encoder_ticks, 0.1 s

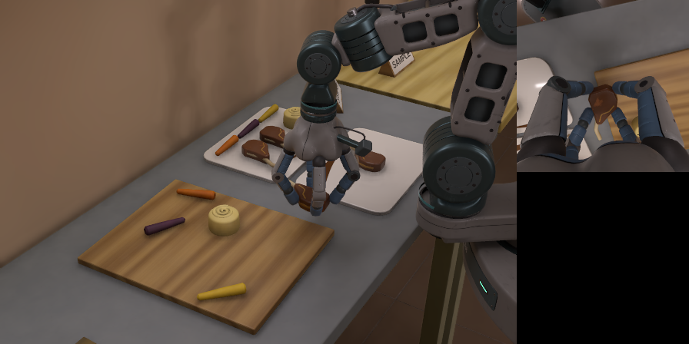R joints -3 16 -16 134 -1 62 -12, 453 -43 81, 1 0 -100, 100 -1 1, 51, tips 0 -35 157, 35 0 157, 0 35 157, -36 0 158. Torso joints 551. Base. Camera 575 990 772, -2 -85 -53, -100 3 -1
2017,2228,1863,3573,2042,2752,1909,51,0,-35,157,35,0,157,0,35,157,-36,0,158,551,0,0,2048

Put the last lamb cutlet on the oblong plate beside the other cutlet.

2096,2244,1809,3615,2049,2771,1818,37,0,-31,156,27,0,155,0,26,155,-27,0,155,551,0,0,2048
